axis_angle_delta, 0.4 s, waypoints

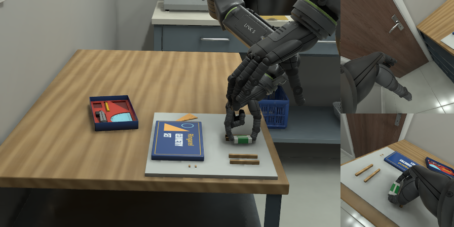R 367 -11 27, 1 34 -94, 100 -2 0, 23, tips 12 15 104, 13 64 105, 6 37 56, -8 34 51, -18 34 46. L 436 366 235, 0 0 -100, -100 0 0, 81, tips 13 10 103, 18 -89 104, 3 -90 105, -11 -90 102, -24 -88 86. Base. Camera 673 1121 486, -12 -94 -33, -99 12 2

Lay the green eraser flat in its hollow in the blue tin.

right position: 4.6 -4.2 3.2; rotation: -0.03 -0.09 -1.00 12.6; gripper: 0.8; thumb: 0.1 0.6 -0.1; index: 0.1 -0.6 -0.1; middle: 0.0 0.0 0.0; ring: 0.0 0.0 0.0; little: 0.0 0.0 0.0
left position: 0.0 0.0 0.0; rotation: 0.58 -0.82 0.00 0.1
base: 0.0 0.0 0.0
